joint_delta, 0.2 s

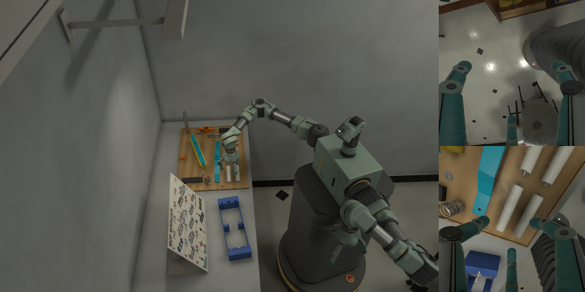R joints 92 65 -96 104 -122 103 30, 460 -381 95, 0 0 -100, -92 39 0, 75, tips 0 -51 147, 37 21 147, -37 21 147. L joints 153 76 -110 130 -108 145 -88, 253 359 329, 0 0 -100, 0 -100 0, 142, tips 0 82 147, 71 -41 147, -71 -41 147. Torso joints 305. Base. Camera 858 898 1624, -18 -68 -71, -95 31 -6

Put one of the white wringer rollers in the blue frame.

R471513488465505454415486t500509500i495497500m505497500
